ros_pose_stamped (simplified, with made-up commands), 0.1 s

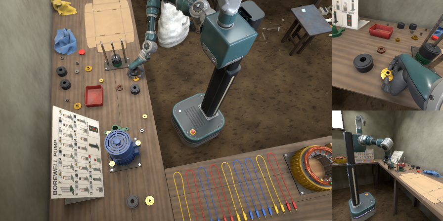R 434 -231 807, 18 46 -87, 92 -38 -1, 11, tips 17 29 106, 18 65 108, 6 44 74, -10 40 66, -21 39 60. Base. Camera 678 564 2036, -22 -37 -90, -88 47 3
pose: {position: {x: 0.4342, y: -0.2311, z: 0.8068}, orientation: {x: -0.804, y: -0.535, z: -0.210, w: 0.149}}
gripper: {position: 0.0109}
thumb: {thumb_x: 0.0175, thumb_y: 0.0287, thumb_z: 0.1061}
index: {index_x: 0.0177, index_y: 0.0654, index_z: 0.1078}
middle: {middle_x: 0.0061, middle_y: 0.0438, middle_z: 0.0744}
ring: {ring_x: -0.0097, ring_y: 0.0403, ring_z: 0.0664}
little: {little_x: -0.0212, little_y: 0.0392, little_z: 0.0597}
base: {forward: 0.0000, left: 0.0000, turn_left: 0.000}

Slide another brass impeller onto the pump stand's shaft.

pose: {position: {x: 0.4353, y: -0.2306, z: 0.8042}, orientation: {x: -0.805, y: -0.534, z: -0.211, w: 0.148}}
gripper: {position: 0.0110}
thumb: {thumb_x: 0.0173, thumb_y: 0.0286, thumb_z: 0.1061}
index: {index_x: 0.0176, index_y: 0.0649, index_z: 0.1077}
middle: {middle_x: 0.0060, middle_y: 0.0443, middle_z: 0.0741}
ring: {ring_x: -0.0098, ring_y: 0.0404, ring_z: 0.0656}
little: {little_x: -0.0214, little_y: 0.0392, little_z: 0.0589}
base: {forward: 0.0000, left: -0.0001, turn_left: 0.000}
